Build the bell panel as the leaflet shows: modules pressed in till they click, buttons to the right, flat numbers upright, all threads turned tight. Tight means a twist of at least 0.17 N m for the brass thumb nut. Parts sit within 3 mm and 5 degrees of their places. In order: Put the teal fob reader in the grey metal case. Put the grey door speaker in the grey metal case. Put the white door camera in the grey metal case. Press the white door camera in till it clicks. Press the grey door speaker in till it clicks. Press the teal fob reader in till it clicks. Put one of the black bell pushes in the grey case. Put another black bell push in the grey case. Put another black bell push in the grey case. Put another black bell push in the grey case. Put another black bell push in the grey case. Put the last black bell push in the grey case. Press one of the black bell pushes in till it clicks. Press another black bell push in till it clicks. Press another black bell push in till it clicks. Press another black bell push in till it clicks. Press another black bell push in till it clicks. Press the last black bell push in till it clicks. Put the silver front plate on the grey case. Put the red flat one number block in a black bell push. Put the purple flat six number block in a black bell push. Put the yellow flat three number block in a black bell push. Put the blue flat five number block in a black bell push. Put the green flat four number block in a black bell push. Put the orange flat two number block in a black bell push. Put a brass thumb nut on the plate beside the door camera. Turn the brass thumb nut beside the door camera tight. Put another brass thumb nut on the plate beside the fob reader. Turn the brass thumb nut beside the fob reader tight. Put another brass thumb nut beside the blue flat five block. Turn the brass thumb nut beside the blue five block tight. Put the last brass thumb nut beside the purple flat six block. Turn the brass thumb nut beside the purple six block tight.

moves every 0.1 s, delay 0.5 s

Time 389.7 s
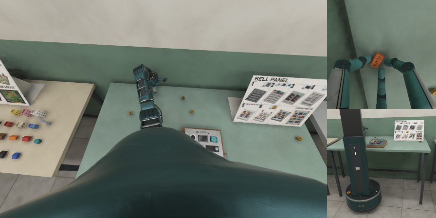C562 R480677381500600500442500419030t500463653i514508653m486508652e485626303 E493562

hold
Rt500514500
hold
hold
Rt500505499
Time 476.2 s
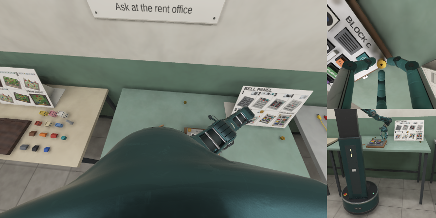C562 R589700310500600501589500545031t500476653i520512652m480512652e555616283 E493562

R499500500500441499500
R499501499500440499500
R500501500500441499500
R500500500500441500500
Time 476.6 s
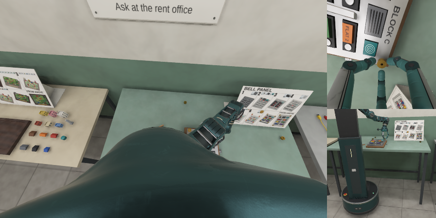C562 R589699311499600501525500597031t500476653i520512652m480512652e548620287 E493562

R499500500501441500500
R499501499501441500500
R499502499501441499500
R500503500501443499500
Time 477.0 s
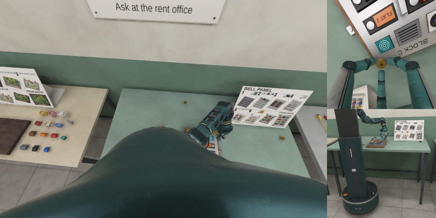C562 R589699311499600500444500583031t500476653i520512652m480512652e534633281 E493562

R501504500501450500500
R501503500501470500500
R501501500501489500500
hold
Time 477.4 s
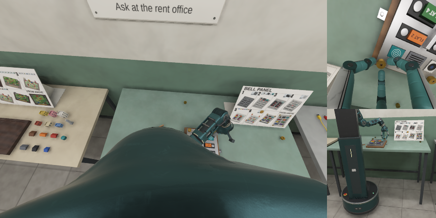C562 R589699311499600499401499514031t500476653i520512652m480512652e524641270 E493562

R500500501501500500500
hold
hold
Rt500504500i498499500m502499500
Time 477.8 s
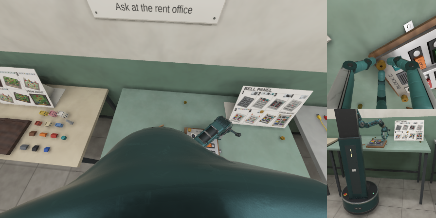C562 R589701311500600499409500458031t500476653i520512652m480512652e521644264 E493562

R499500500t500505500i497498500m504498500
Rt500505500
Rt500505500i497498500m504498500
Rt500503500i497498501m504498500
Rt500500499i497498500m504498500
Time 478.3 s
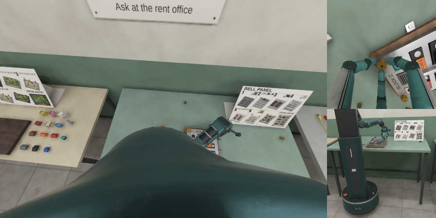C562 R590701311500600500410500457031t500476653i520512652m480512652e521644263 E493562

Rt500503499i499499499m502499499
Rt500516493i484491490m517490490
Rt500527485i471483478m530483477
Rt500533478i464479469m537479468
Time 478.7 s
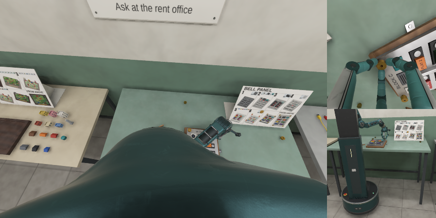C562 R589701311500600500410500457023t500481653i517510652m483510652e521644263 E493562

Rt500531479i465480470m536479469
Rt500530480i465480471
R499499499500505500500
R499500499499524500500
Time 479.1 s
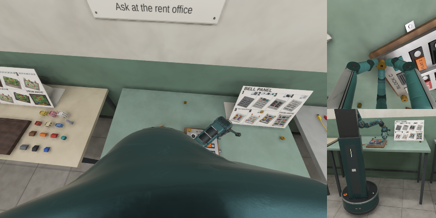C562 R589701311500600500410500457018t500483653i516509651m485509652e521644263 E493562

R499500499499543500500
R498500499500554500500
R498500499500558500500
R499500500499560500500
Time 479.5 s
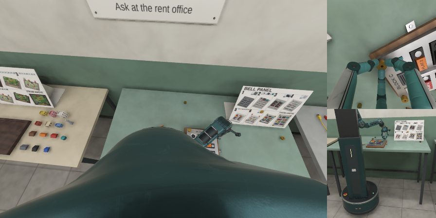C562 R589701311500600500409500458017t500484652i515509651m486508651e520644263 E493562

R499500500499561500500
R498499500499560500500
R499499500499560500500
R499499501499560501500
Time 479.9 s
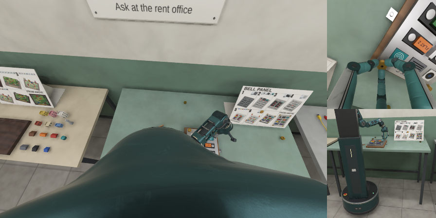C562 R589701311500600501401500516017t500484652i515509651m486508651e522642268 E493562

R499499501499560501500
R499499501500559501500
R499499501500559500500
R500499501500560500500
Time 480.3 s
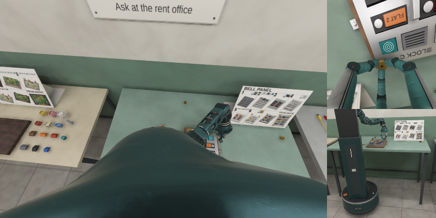C562 R589701311500600501447500585017t500484652i515509651m486508651e531635279 E493562

R500499501501560500500
R500499501501560500500
R501499501500560501500
R501499501500560501500
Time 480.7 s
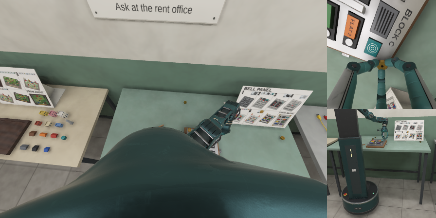C562 R589701311500600501529499596017t500484652i515509651m486508651e545622287 E493562

R502500501501560500500
R502500501501560500500
R502500500501560500500
R502500500501560499500
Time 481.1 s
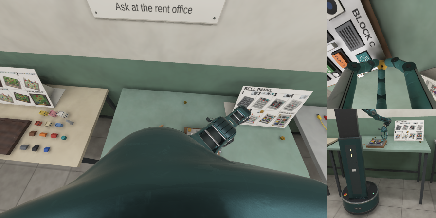C562 R589701311501600500591499542017t500484652i515509651m486508651e555614286 E493562

R502500500501560499500
R502500500501560499500
R501500499500560499500
R501500499500560499500
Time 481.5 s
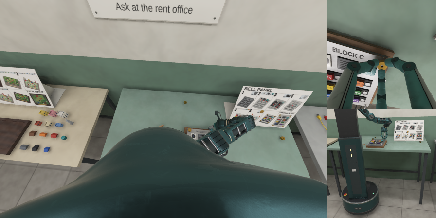C562 R589701311500600499591500459017t500484652i515509651m486508651e551624275 E493562

R501500499500560499500t500529481i464479470m535481470
R501500498500558499500
R500500498500555499500
R500500499500540499500
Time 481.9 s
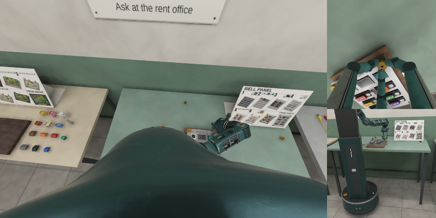C562 R589701311500600499530500405016t500484652i516509651m486508651e538636266 E493562

R500500499500519499500
R500500498500505499500
hold
Rt500527484i467481474m532482474
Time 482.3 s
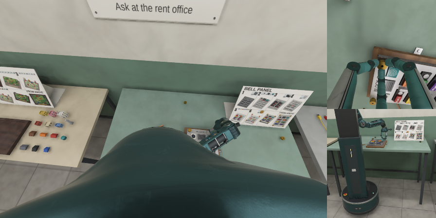C562 R589701311499600500450499413016t500484652i515509651m486508651e525643262 E493562

R500499498t500513494i483490491m516491491
Rt500499500i499500500m500500501
Ri501500500m499500500
Rt500499499i501501499m499500499
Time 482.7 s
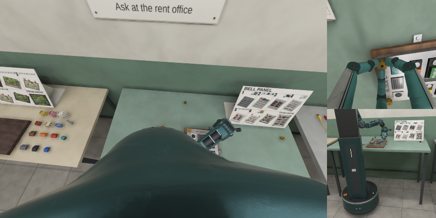C562 R589701311500600501429500429016t500484652i515509651m486508651e522644262 E493562

Rt500499499i502501499m499500499
Rt500498499i503502500m498501499
Rt500498499m498501499
R500499500t500498500i501500501
hold
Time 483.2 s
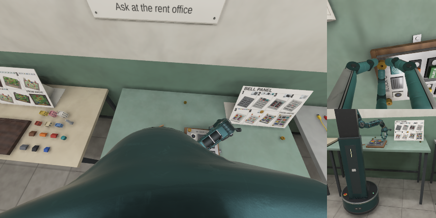C562 R589701311500600500429500429021t500481652i517510652m484509653e522644262 E493562

Rt500498501i500500501m498501501
R500499501i501501500m498501501
R500497500500499500500m498501501
R500496500500485500500t500499500i501501500
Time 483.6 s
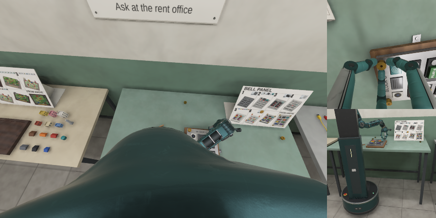C562 R589701311500600500429500429026t500479651i519511651m482510651e522644262 E493562

R500497499500464500500
R500499499500449500500
R501499500500443500500
R501499500500441501500
R501499500501441501500
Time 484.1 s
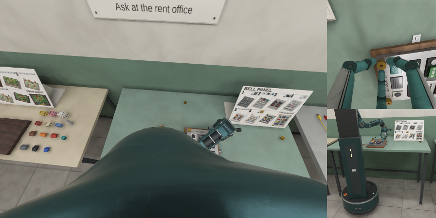C562 R589700311500600500430500429030t500477652i520512652m480511652e522644262 E493562

R501500500501441501500
R501500500500441501500
R501499500500440500500
R500499501500441500500
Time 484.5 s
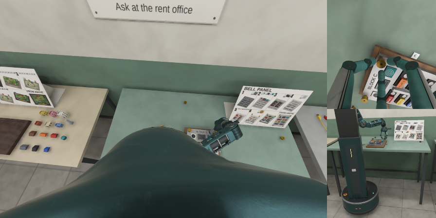C562 R589700311501600499485499401031t500476652i521512652m480512652e528642263 E493562

R500500501499441501500
R500499501499441501500
R499499500500441500500
R499499500500441500500
